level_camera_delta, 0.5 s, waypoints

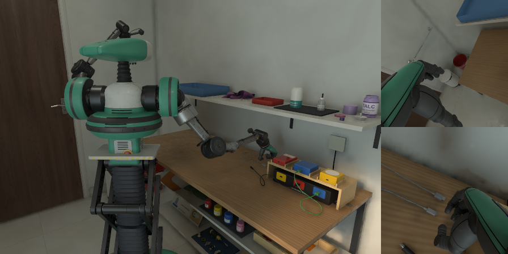R 442 581 1382, -11 98 19, 89 1 46, 14, tips 18 27 106, 17 67 108, 7 44 74, -10 40 66, -21 39 59. L -363 10 1590, 0 100 0, -2 0 -100, 96, tips 15 12 123, 21 -106 124, 4 -106 125, -13 -107 122, -28 -104 102. Base. Camera 636, 0 26 97, 100 1 0

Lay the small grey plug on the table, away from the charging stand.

R520522525500501499500t500501500i500500500m500500499r500500500l500500500 L500500500 B500500500
